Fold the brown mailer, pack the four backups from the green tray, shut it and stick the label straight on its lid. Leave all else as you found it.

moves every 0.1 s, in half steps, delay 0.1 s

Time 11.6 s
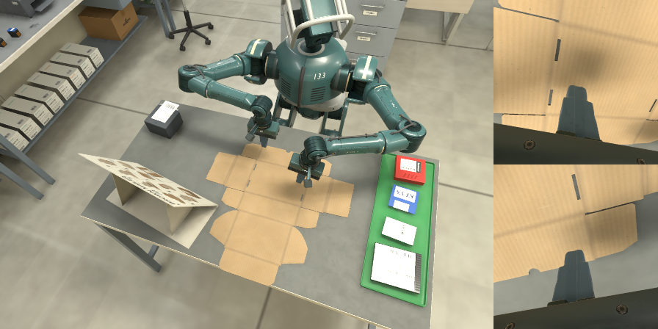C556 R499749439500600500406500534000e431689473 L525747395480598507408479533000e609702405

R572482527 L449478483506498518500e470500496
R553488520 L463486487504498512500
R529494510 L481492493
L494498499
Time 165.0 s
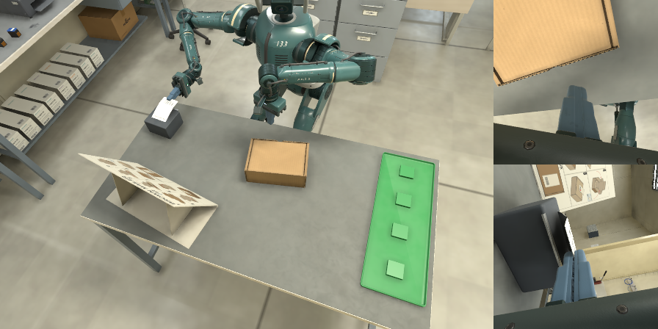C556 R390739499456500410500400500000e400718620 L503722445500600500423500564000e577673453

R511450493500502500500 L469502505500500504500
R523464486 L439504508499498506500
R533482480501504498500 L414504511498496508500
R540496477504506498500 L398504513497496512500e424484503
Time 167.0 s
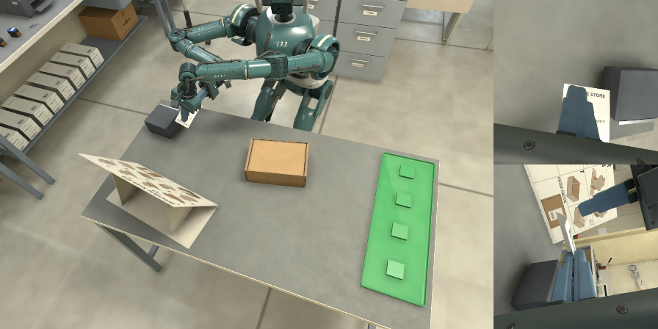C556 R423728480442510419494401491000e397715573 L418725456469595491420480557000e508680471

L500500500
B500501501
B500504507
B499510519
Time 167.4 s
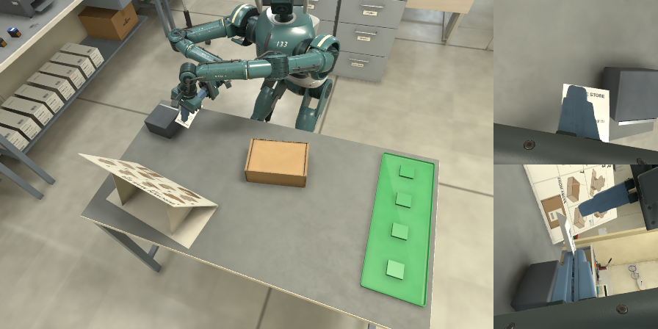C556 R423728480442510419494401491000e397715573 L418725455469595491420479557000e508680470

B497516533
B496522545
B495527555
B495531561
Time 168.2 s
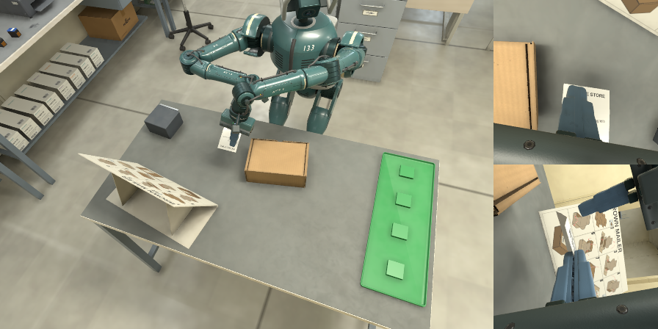C556 R471728446468510406497401490000e420715527 L473725420473595482407479531000e555680461

B496524550
B497520540
B498514527
B499507514
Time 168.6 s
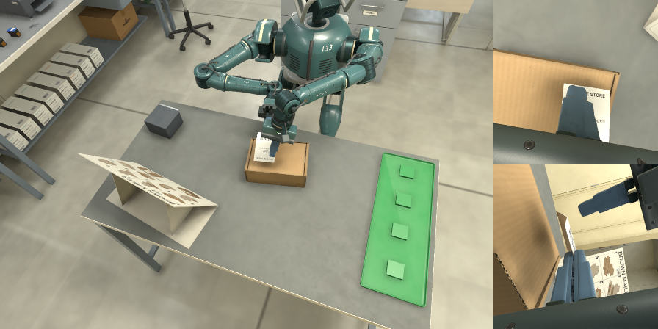C556 R501728433483510402499401490000e437715505 L506725408476594478404479516000e581680462

hold
hold
hold
hold
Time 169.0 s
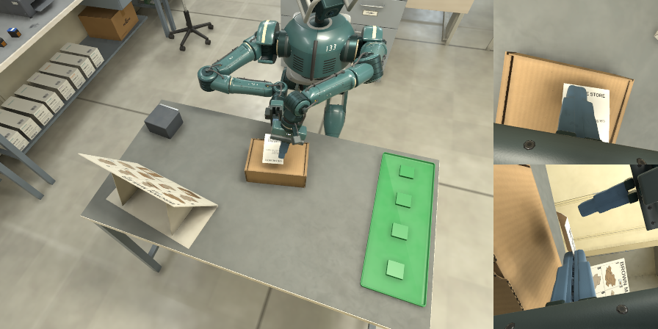C556 R505728432486510402499401490000e440715503 L511725407476595477403479514000e585680462

R500502500 L499502502
R498514499 L488512504
R499528497 L480524506
R498534496500502500500 L476530509
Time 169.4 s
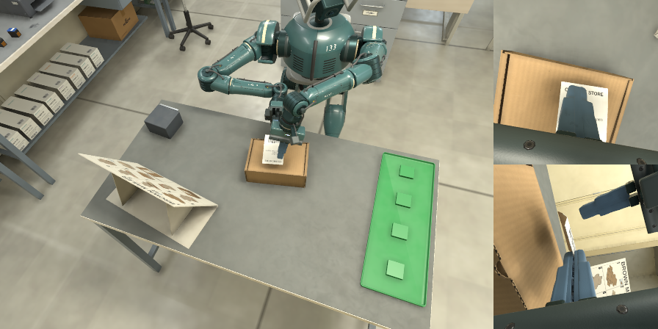C556 R505730432486510402499401490000e440716503 L510727408477595477403479514000e584680462

R499534497 L476530509
R499532497 L475530511
R499532497 L475530511
R499520497 L478532505
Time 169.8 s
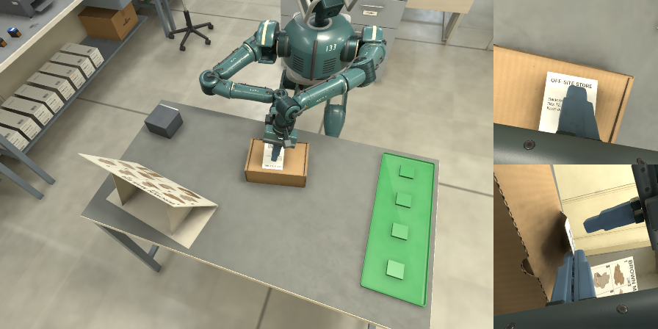C556 R505738431485510402499401490000e440720502 L504734410477595477403479514000e581684462

L484534504
L489532503
L492526502
R499500502500502500500 L495524501
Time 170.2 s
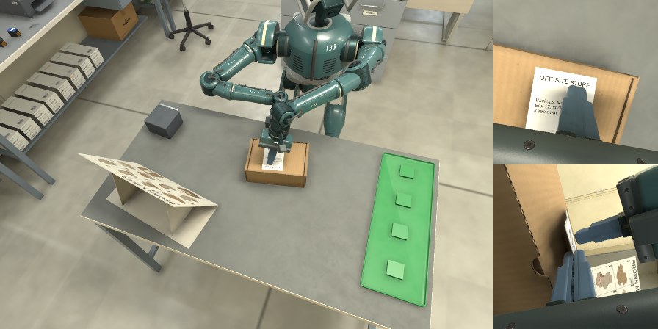C556 R505739431485510402499401490000e441722502 L501741411477595477403479514000e578688462

L497520501
R500500500
L499514502
hold
hold
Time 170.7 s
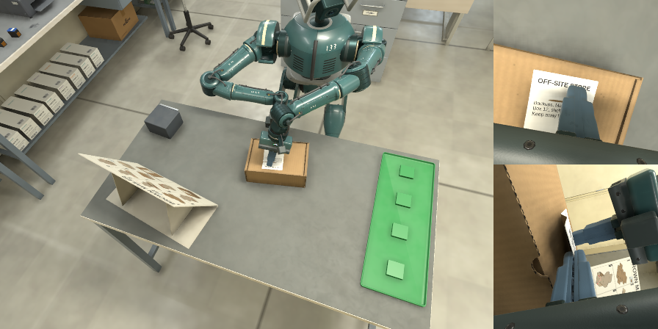C556 R505739431484510402499401490000e441722502 L501742411476594477403479514000e577689462

R500500500500500500512
hold
L499512502
hold
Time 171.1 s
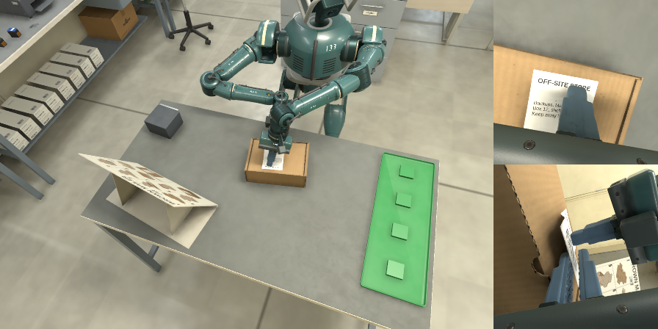C556 R505739431484510402499401490012e441722502 L501742411476594477403479514000e577689462

hold
R500500500 L499510502
R500502507 L499498502e495494504
R503502518 L499480502e493486508
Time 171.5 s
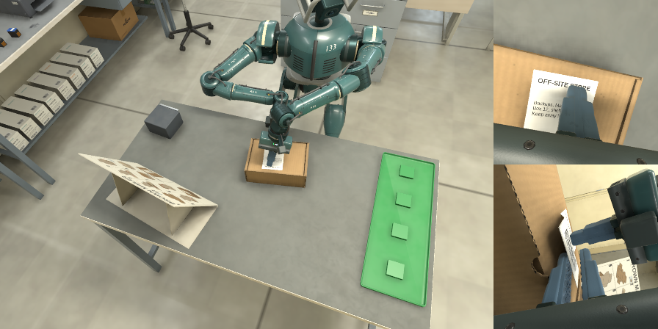C556 R505739431484510402499401490012e441722502 L501742411476594477403479514000e577689462

R501496529 L501472517507500500500
R499486532e495488504 L507482542517502499500
R497480528 L509500550521504496500
R490476524503500499500 L506514541516504496500
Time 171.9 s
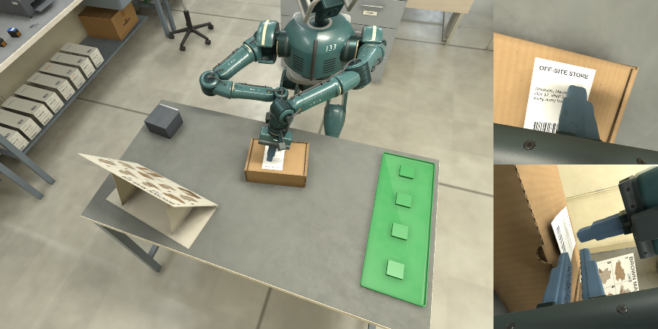C556 R505738437484510402499401490012e440721503 L501739415477596483403479513000e578686462

R486476520504500500500 L502524527511502497500
R482478515504500500500 L502526513
R485482510504500498500 L501522505502500501500
R489488503 L500512500
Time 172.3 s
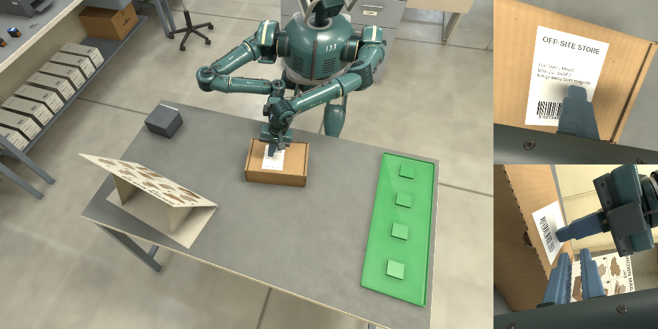C556 R502733441485513402499401487012e437718507 L502743422479597492403480513000e579688461

R490494501 L499506502
R486496501502500501500 L501498503
R480494502 L501486503
R474492505503500499500 L501474503
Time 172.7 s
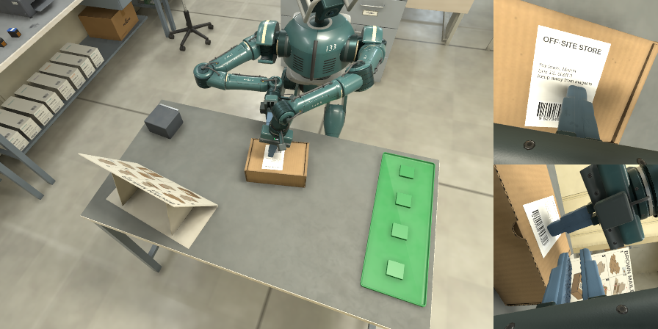C556 R499731442485514402498401486012e434716510 L502743422478597492403479513000e580688461

R461492507 L501476514
R444492508504500500500 L504488535e519472504
R435494510507500500500 L506502544e524472503
R438494509508500498500 L506514536e520486498
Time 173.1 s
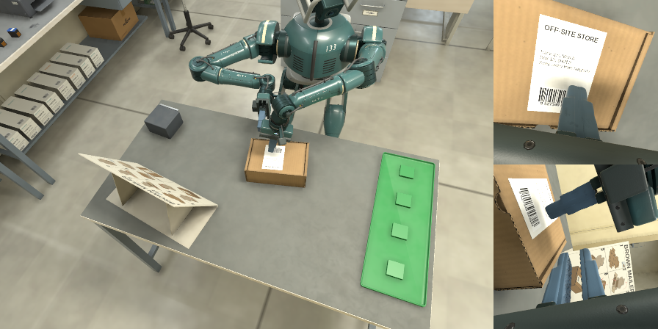C556 R490730443485517403498401483012e428714521 L502739426478597492403479513000e582684462

R444494508508500498500 L503524523e512498496
R454496507508500498500 L501526510e505504496
R468496506 L501522505
R485496502
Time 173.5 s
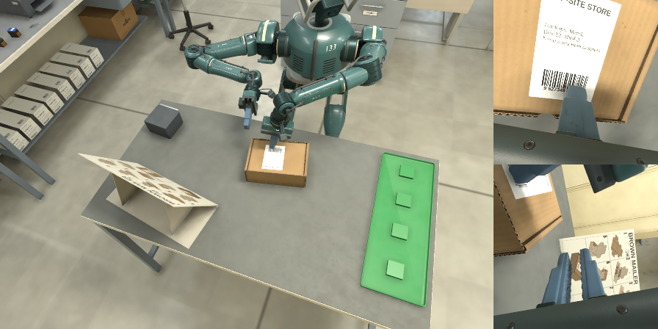C556 R478728445485523404497403477012e422712537 L503743432478597492403479513000e585682461

hold
R498500499
hold
hold
hold
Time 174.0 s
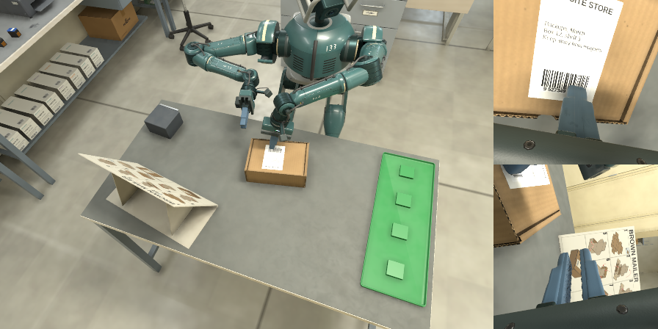C556 R476728446485524404497403477012e422712540 L503743432478597492403479513000e585682461

L502512501
L502516501
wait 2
R500502500500500500528 L502502501501502498540
L502486501
L500472500501500498500
R498498499 L500462500
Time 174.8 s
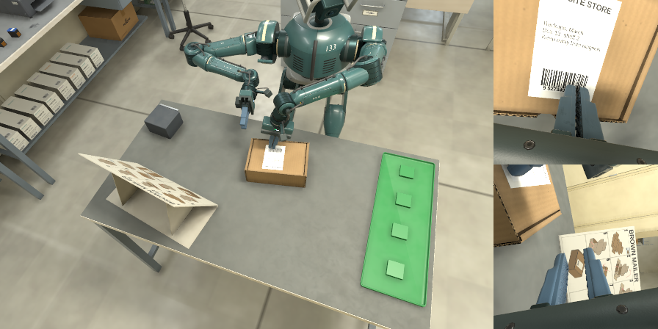C556 R476728446485524404497403477024e422712540 L504742432478597492403479514008e585682461

R494496499503500499500 L512450500
R488492500505500499500 L531440495e528468508
R477484500507500500500 L561446492e556462504
R465476500510500499500 L587456492e584468497
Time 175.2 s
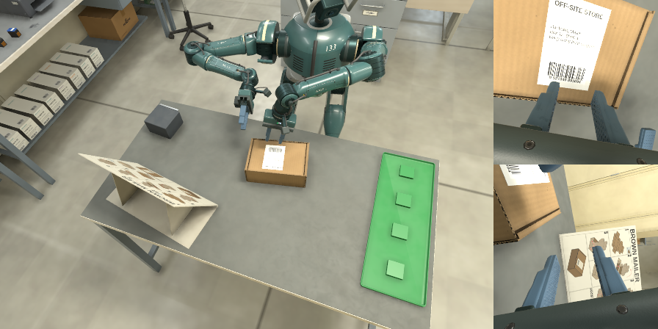C556 R475727445485526405496403475040e421711541 L507732431478597492403479514040e588677463

R462472501513500498500 L598460492e594474499
R460472501513500498500 L598462492e591478504
R460474501513500498500 L600462490e588482509
R462476501511500497500 L597464491e583486513
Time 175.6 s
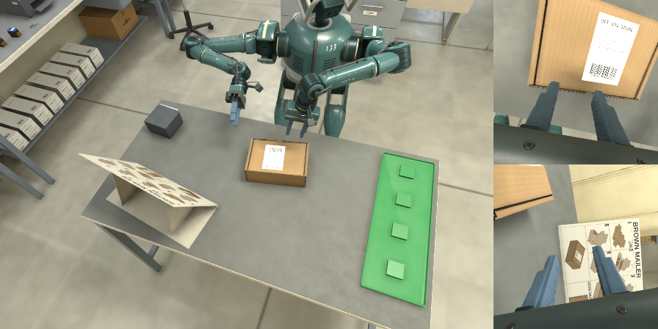C556 R466722445485534407495406466040e421709549 L527722430478597492403479514040e608671463

R469480500509500496500 L580472492
R476484502508500498500 L557478495
R486492501 L530488497501500498500
R496498500
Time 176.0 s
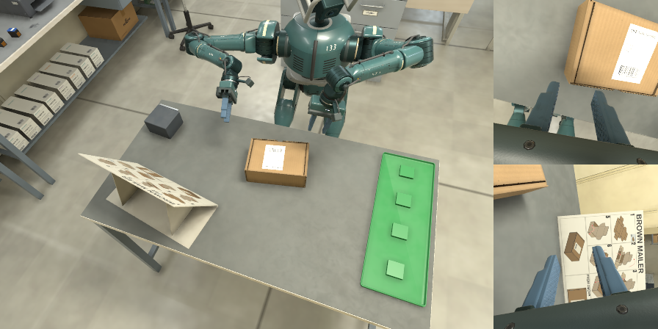C556 R460717446486542410494409459040e421708553 L545716428478597492403479514040e623669465

hold
hold
hold
hold
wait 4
